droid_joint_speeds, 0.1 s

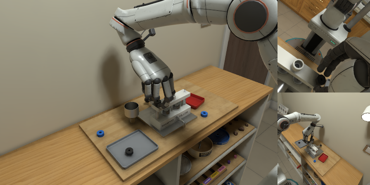R joints -10 34 72 -54 143 130, 557 80 149, 1 -2 -100, -100 -7 -1, 34, tips 21 39 177, 34 94 178, 9 94 178, -14 57 93, -30 56 84. Torso joints 504. Base. Camera 63 507 577, 70 -49 -52, -59 -81 -4

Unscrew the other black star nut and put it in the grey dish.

[0.29, -0.09, 0.13, 1.02, -0.50, 1.41, 0.75, 0.000, 0.000, 0.000, 0.000, 0.000, 0.000, 0.000, 0.000, 0.000, 0.000, 0.000, 0.000, 0.000, 0.000, 0.000, 0.000, 0.000, 0.000, 0.00]
